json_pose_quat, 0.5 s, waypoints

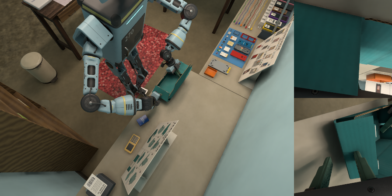R 407 -215 68, 9 64 -77, 8 76 64, 44. L 447 48 24, 69 -5 -72, 10 100 2, 3. Base. Camera 598 -639 1120, -23 33 -92, 86 52 -3
{"right": {"position": [0.407, -0.215, 0.068], "rotation": [0.029, 0.053, 0.938, 0.341], "gripper": 0.044}, "left": {"position": [0.447, 0.048, 0.024], "rotation": [0.375, 0.048, 0.926, -0.009], "gripper": 0.003}, "base": [0.000, 0.000, 0.000]}

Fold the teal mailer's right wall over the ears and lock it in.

{"right": {"position": [0.414, -0.167, 0.071], "rotation": [0.057, 0.058, 0.950, 0.301]}, "left": {"position": [0.446, 0.049, 0.017], "rotation": [0.379, 0.052, 0.924, -0.004], "gripper": 0.000}, "base": [-0.001, -0.001, 0.000]}
